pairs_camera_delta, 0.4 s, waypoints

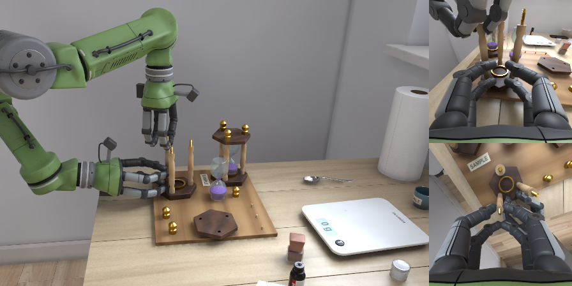R -126 -4 929, -4 91 41, -22 39 -89, 7, tips 18 -12 147, 18 11 147, -18 6 145, -18 -5 145. L -126 83 926, 94 7 32, 27 40 -88, 13, tips 18 15 146, 18 -15 146, -18 -15 146, -18 15 147. Base. Camera 506, 4 -91 -41

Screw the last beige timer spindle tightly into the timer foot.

R: position x=+9 y=-4 z=+12 rotation rx=-2.0 ry=+45.7 rz=+20.4 grip=-7 thumb thumb_x=+0 thumb_y=+12 thumb_z=-6 index index_x=+0 index_y=-19 index_z=-9 middle middle_x=+0 middle_y=-14 middle_z=-7 ring ring_x=+0 ring_y=+14 ring_z=-7 | L: position x=-2 y=+7 z=+7 rotation rx=-0.2 ry=-0.6 rz=+0.9 grip=+1 index index_x=+0 index_y=-1 index_z=+1 middle middle_x=+0 middle_y=-3 middle_z=+1 ring ring_x=+0 ring_y=+0 ring_z=+1 | base forward=+0 left=+0 turn_left=+0.0
